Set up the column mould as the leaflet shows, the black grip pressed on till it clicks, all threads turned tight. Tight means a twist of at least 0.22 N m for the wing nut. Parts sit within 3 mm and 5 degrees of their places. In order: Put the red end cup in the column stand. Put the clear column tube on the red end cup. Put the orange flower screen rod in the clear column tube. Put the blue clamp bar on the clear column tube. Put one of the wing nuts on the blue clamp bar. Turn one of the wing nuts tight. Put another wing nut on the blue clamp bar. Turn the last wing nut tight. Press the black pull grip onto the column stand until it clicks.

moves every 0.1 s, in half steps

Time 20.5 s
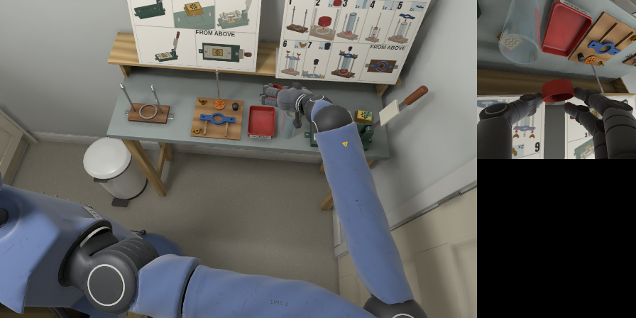C564 R530708416469561573405483473042t500466676i515539679m485524676e571665245

R391486504502480501500e501482527
R391484501502480501500t500511498i500482496e501482527
R391484501500480500500e504486534
R392484503499480502500e504482537
R392486503499480502500e502480542
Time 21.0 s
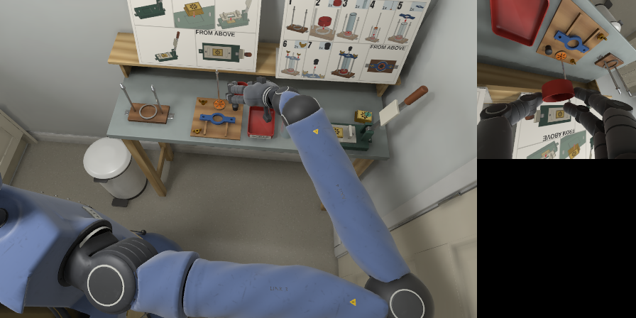C564 R500704417456561566411483457042t500466676i515539679m485524676e571659255

R389486503502480501500e500480544
R389484503502480501500e499480548
R391486501500480500500e500482554
R392486503500480500500e497478557
R391486504502480501500e495476560
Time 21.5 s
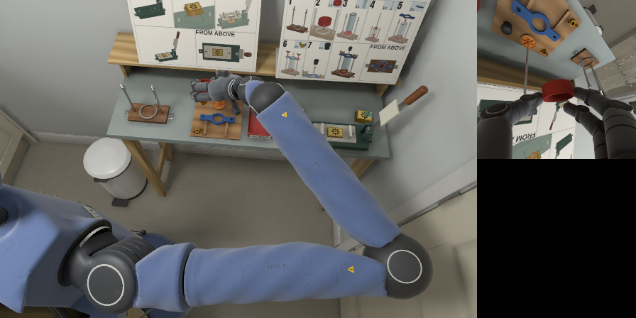C564 R471701417446561557420484442042t500466676i515539679m485524676e571651270

R391486504502480501500e492474563
R390488506502482501500
R390492511500482500500
R392492515499482502500e483480587
R393494521500484503500e478476588
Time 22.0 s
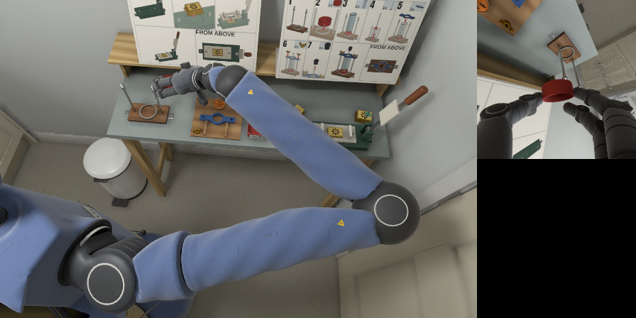C564 R442699420437561547431483429042t500466676i515539679m485524676e567643293

R394496522502486501500
R403498521502486501500
R413498522502488501500
R426498518502490501500e475490565
R440498513500492500500
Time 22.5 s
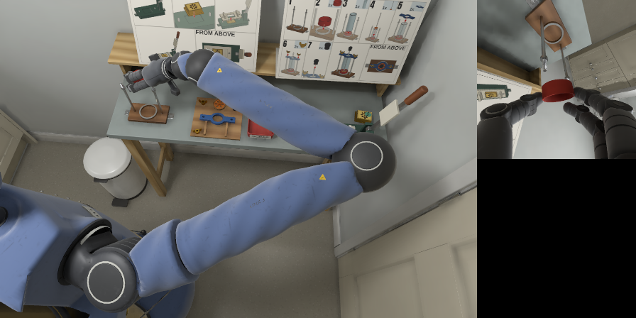C564 R419699426431561540440483422042t500466676i515539679m485524676e559637316

R456498510500494500500
R468498508
R483498502
R493498499
R496498499
hold
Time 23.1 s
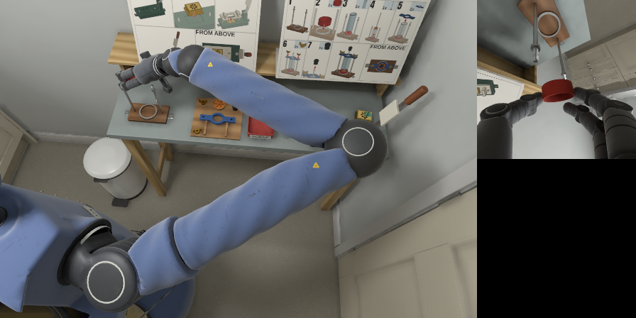C564 R413699427431561539441483421042t500466676i515539679m485524676e556636323

hold
hold
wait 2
R497498500500498500500
hold
hold
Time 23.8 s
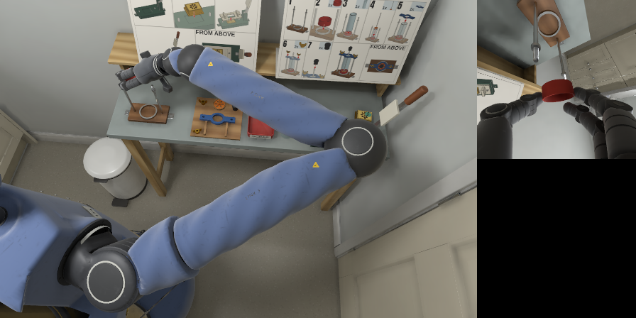C564 R413699427430560538442483420042t500466676i515539679m485524676e556637324

hold
hold
hold
R497500497
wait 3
R504514498498500499500
R508532496496500499500
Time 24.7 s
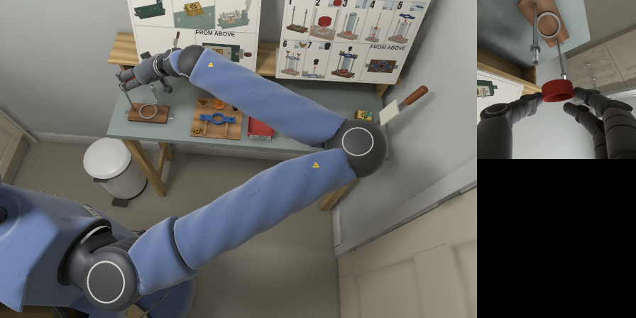C564 R414701427430561538442483421042t500466676i515539679m485524676e556637324

R507550498494500501500e510526500
R504560498e509532505
R501568498e508540509
R500572497e510546510
R497572497e507546513
